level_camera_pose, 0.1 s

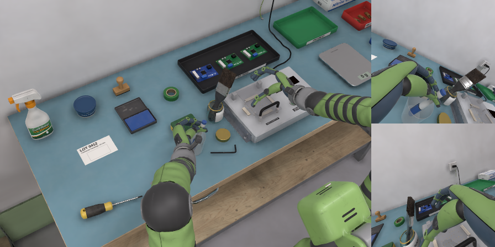R 270 1078 983, -72 66 22, 9 -23 97, 92, tips 15 -13 142, 23 95 143, 6 94 144. L 81 1137 858, 60 48 64, 72 3 -70, 13, tips 15 -28 147, 24 -56 144, 7 -56 143. Camera 1248, 2 79 61, 100 -3 0
R567770496428566522509477597092t500500500i500500500m500500500 L520784465560548564572503430013t500500500i500500500m500500500

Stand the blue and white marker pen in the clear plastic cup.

L520785465560548564572503430000t502493500i498505499m500502499
